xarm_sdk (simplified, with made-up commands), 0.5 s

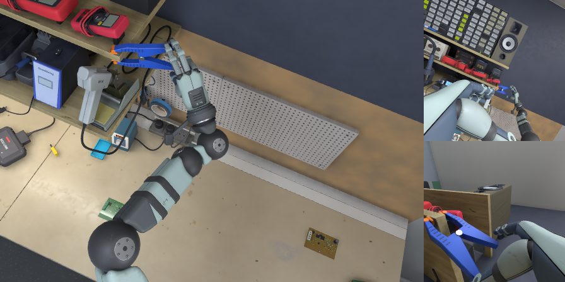R 651 -436 735, 100 9 -2, 2 7 100, 81, tips 13 -11 103, 20 89 104, 5 90 105, -9 34 55. L 383 116 859, -29 -94 -19, -94 32 -12, 81, tips 13 10 103, 18 -89 104, 3 -89 105, -11 -90 102. Camera 161 -257 1348, 40 -27 -88, -38 -92 11
right.set_servo_cartesian([651.0, -435.7, 734.9, 91.4, 3.8, 95.4])
right.set_gripper_position(850)
right.move_thumb(12.6, -10.6, 103.2)
right.move_index(19.8, 88.9, 104.3)
right.move_middle(5.2, 89.6, 105.3)
right.move_ring(-8.5, 33.8, 55.2)
left.set_servo_cartesian([383.2, 115.8, 859.2, -147.0, -76.8, -140.9])
left.set_gripper_position(850)
left.move_thumb(12.6, 10.3, 103.3)
left.move_index(17.8, -89.0, 104.3)
left.move_middle(3.3, -89.5, 105.3)
left.move_ring(-10.6, -90.1, 102.1)

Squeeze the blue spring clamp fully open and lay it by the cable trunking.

right.set_servo_cartesian([656.7, -435.3, 735.0, 91.4, 3.8, 95.3])
right.move_thumb(12.5, -10.3, 103.3)
right.move_index(19.9, 88.9, 104.3)
right.move_middle(4.8, 89.6, 105.3)
right.move_ring(-8.6, 33.8, 55.1)
left.set_servo_cartesian([382.8, 115.9, 859.3, -146.9, -76.7, -141.1])
